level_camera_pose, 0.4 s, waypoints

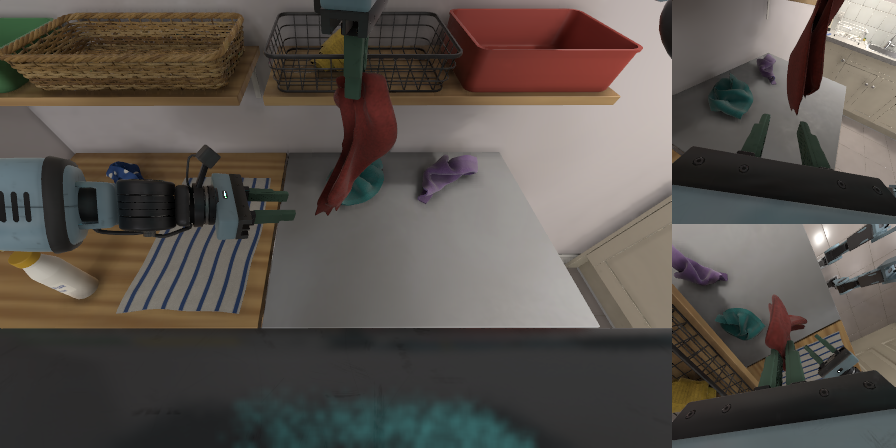R 25 169 349, 1 100 1, -29 1 -96, 6. L -96 374 315, 85 40 33, 37 0 -93, 39. Base. Head 0 54. Camera 577, 0 81 59, 100 0 0
R506542337501600501471501404006 L476593329585540533537500407039 B500500500 E500500

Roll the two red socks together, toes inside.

R506542337501600501471501404007 L478591327585540533537500407056
